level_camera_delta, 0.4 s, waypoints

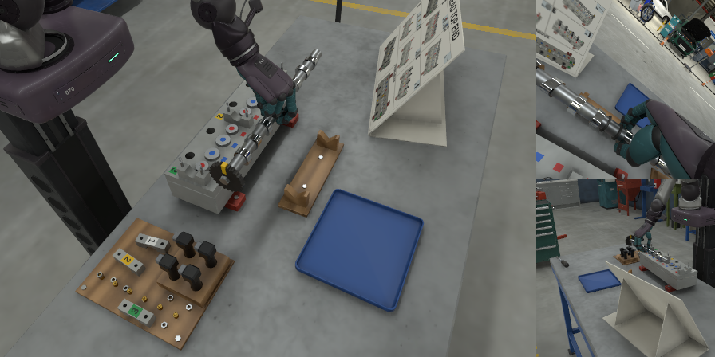R -14 523 614, -7 100 4, 89 8 -45, 21, tips 16 26 125, 25 60 125, 8 63 125, -10 43 56, -22 42 51. Base. Camera 1568, -4 76 65, 100 5 0

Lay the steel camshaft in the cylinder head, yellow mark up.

R413486544502500504485t504541481i496483492m497479489r500500500l501500500 B500500500
